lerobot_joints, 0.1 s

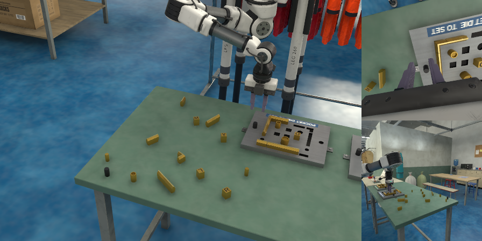R joints 52 107 -93 141 99 -74 85, 531 98 83, 0 1 -100, -4 100 1, 32. Torso joints 661. Base. Camera 1845 324 927, -76 -31 -57, -39 92 1
{"j1.pos": 51.9, "j2.pos": 107.4, "j3.pos": -93.3, "j4.pos": 140.9, "j5.pos": 99.0, "j6.pos": -74.2, "j7.pos": 84.9, "grip.pos": 29, "t1.pos": 661.4, "forward.pos": 0.0, "left.pos": 0.0, "turn_left.pos": 0.0}

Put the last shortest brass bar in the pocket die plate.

{"j1.pos": 66.2, "j2.pos": 107.1, "j3.pos": -92.3, "j4.pos": 143.9, "j5.pos": 99.0, "j6.pos": -74.8, "j7.pos": 72.8, "grip.pos": 29, "t1.pos": 660.7, "forward.pos": -0.2, "left.pos": 0.0, "turn_left.pos": 0.0}
